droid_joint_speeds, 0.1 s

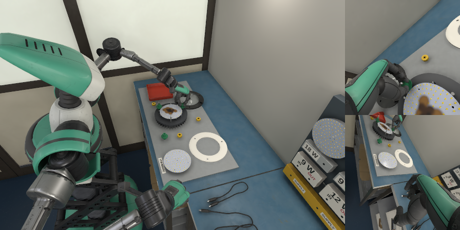R joints 105 115 -78 126 118 -71 -34, 361 -379 957, 1 0 -100, 72 70 0, 29, tips 16 16 107, 16 78 107, 6 43 74, -10 40 66, -22 39 59. L joints 129 53 -121 108 68 -56 63, 590 198 877, -1 1 -100, -100 1 1, 6, tips 15 -34 124, 24 -53 126, 6 -57 126, -9 -40 61, -21 -40 55. Torso joints 167. Base. Camera 296 -664 1605, 19 72 -67, 96 -27 -1

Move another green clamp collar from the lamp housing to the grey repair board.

[0.00, -0.01, 0.00, 0.00, -0.01, 0.00, 0.01, 0.69, 0.000, 0.000, 0.000, 0.000, 0.000, 0.000, 0.000, 0.000, 0.000, 0.000, 0.000, 0.000, 0.000, 0.000, 0.000, -0.01, 0.00, 0.00, -0.01, 0.00, 0.01, -0.01, 1.00, 0.000, 0.000, 0.000, 0.000, 0.000, 0.000, 0.000, 0.000, 0.000, 0.000, 0.000, 0.000, -0.002, -0.002, -0.013, 0.000, 0.000, 0.000, 0.00]
